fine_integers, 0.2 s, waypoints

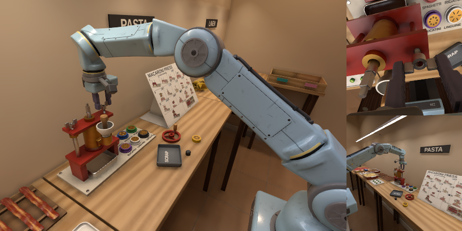R 728 -2 243, -1 0 -100, -2 -100 0, 37. Base. Camera 266 385 528, 38 -79 -48, -88 -46 7
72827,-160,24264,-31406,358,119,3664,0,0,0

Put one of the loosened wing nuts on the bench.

71291,-165,24715,-31408,357,115,0,1,-7,0
